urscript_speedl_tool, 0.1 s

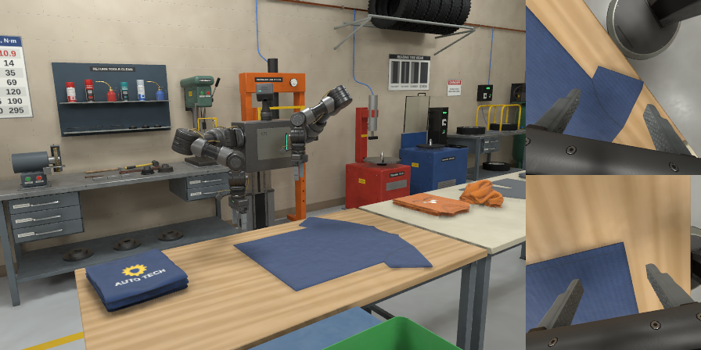R -122 515 1551, 0 100 0, -49 0 87, 85. L 174 368 1845, 0 100 0, 37 0 93, 85. Base. Camera 621, -1 19 98, 100 3 0

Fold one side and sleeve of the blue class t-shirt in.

speedl(in_tool([0.003, 0.003, 0.021, 0.00, 0.00, 0.00]), a=5) # right
rq_move(69) # right
speedl(in_tool([-0.047, 0.039, 0.112, 0.00, 0.00, -0.65]), a=5) # left
rq_move(69) # left
set_base([0.000, 0.000, 0.00])
